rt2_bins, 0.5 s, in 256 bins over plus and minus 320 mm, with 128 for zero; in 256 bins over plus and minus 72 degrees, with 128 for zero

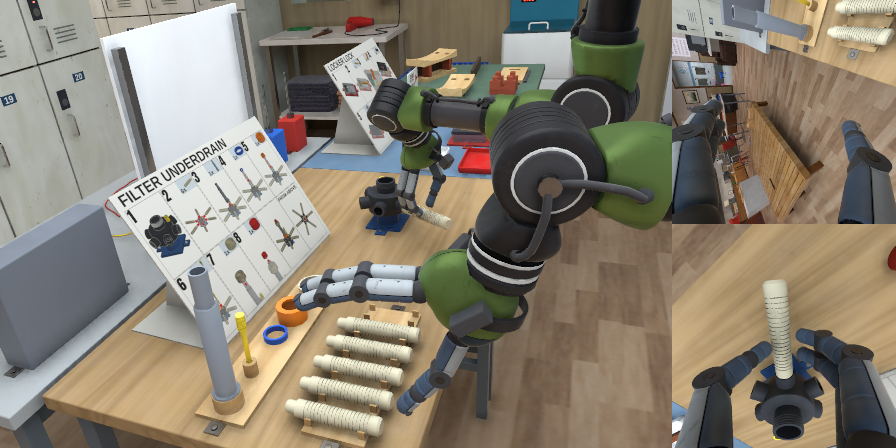R 361 -425 82, 0 0 -100, 63 78 0, 26, tips 0 -22 144, 12 21 146, -12 21 146. L 356 224 246, 83 1 -56, -56 0 -83, 126, tips 0 75 145, 12 -74 147, -12 -74 147. Base. Camera 257 630 590, 24 -86 -45, -97 -22 -10

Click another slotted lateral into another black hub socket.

0 134 176 128 129 121 147 192 128 127 129 128 128 128 128 128 128 128 128 128 128 128 128 0 128 128 128 128 128 128 128 128 128 128 128 128
